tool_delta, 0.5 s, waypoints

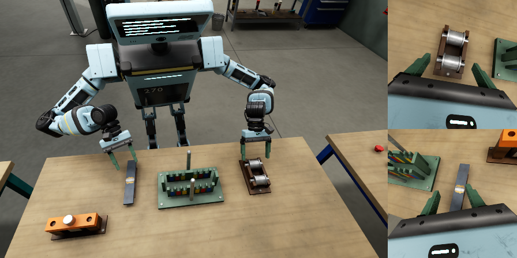R -242 682 394, 36 75 -56, -86 3 -50, 62. L 303 711 456, 8 77 -63, -99 0 -13, 100. Base. Camera 797, 3 76 65, 100 -4 0

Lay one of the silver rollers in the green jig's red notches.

R488510551469492532500 L500500500
